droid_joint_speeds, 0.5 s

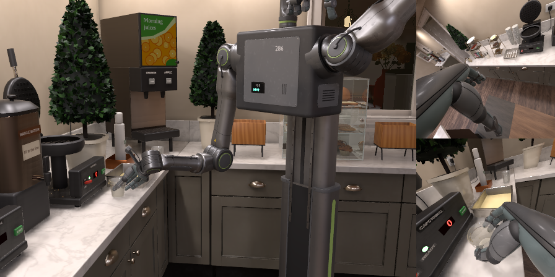R joints 2 6 100 -53 -98 143, 487 -505 53, 52 -53 -67, -71 -71 0, 55, tips 18 16 148, 25 91 149, 5 87 150, -14 82 145, -32 106 130. L joints 23 136 124 119 -54 37, 443 407 661, 0 0 -100, -100 0 0, 114, tips 18 13 147, 25 -124 148, 5 -124 149, -15 -125 145, -33 -123 122. Torso joints 916. Camera 1162 956 547, -61 -77 -19, -79 62 0

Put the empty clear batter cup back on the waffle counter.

[0.00, 0.00, -0.01, 0.00, 0.01, 0.01, 0.50, -0.002, -0.031, 0.003, 0.000, 0.017, 0.001, -0.001, 0.013, 0.003, 0.000, 0.004, 0.000, 0.000, 0.000, 0.000, 0.00, 0.00, 0.00, 0.00, 0.00, 0.00, 0.00, 0.000, 0.000, 0.000, 0.000, 0.000, 0.000, 0.000, 0.000, 0.000, 0.000, 0.000, 0.000, 0.000, 0.000, 0.000, 0.000]
